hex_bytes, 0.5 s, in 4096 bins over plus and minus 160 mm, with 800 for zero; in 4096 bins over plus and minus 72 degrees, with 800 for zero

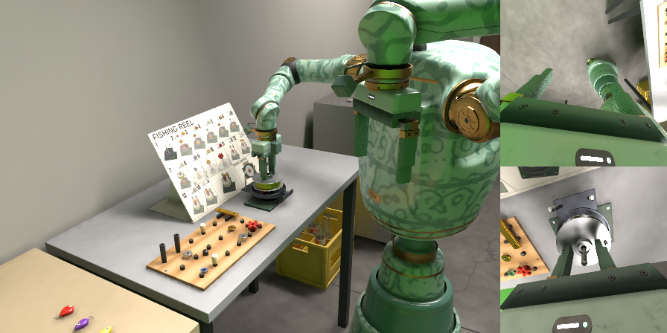R 35 575 1333, 1 100 0, 55 -1 83, 41. L 197 270 659, 0 100 0, -30 0 95, 110. Base. Camera 670, -1 38 92, 100 4 0

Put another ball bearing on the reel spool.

7FA8097137FE7FD7FFAD0800800800800800800000800800800
